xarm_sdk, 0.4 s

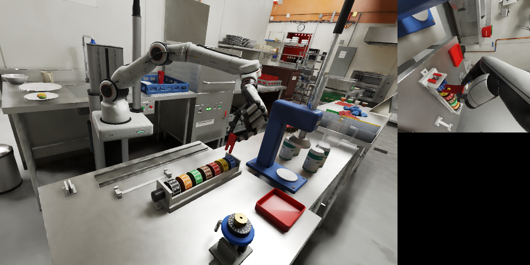R 736 292 169, 3 -69 -72, 99 14 -9, 13, tips 22 43 176, 21 91 178, 10 64 89, -14 61 80, -31 59 72. Camera 1182 -205 448, -74 54 -41, 54 83 13
arm.set_servo_cartesian([736.4, 292.1, 169.4, -172.8, 43.4, 102.9])
arm.set_gripper_position(84)
arm.move_thumb(22.0, 42.9, 176.5)
arm.move_index(21.4, 91.1, 177.8)
arm.move_middle(9.5, 64.3, 89.0)
arm.move_ring(-14.1, 61.3, 79.7)
arm.move_little(-31.1, 59.1, 72.4)

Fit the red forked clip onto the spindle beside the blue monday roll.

arm.set_servo_cartesian([743.7, 331.5, 166.1, -180.5, 49.8, 98.6])
arm.set_gripper_position(0)
arm.move_thumb(22.9, 54.5, 173.5)
arm.move_index(23.7, 79.3, 174.8)
arm.move_middle(9.5, 64.4, 89.1)
arm.move_ring(-14.3, 61.7, 79.4)
arm.move_little(-30.5, 59.0, 72.5)
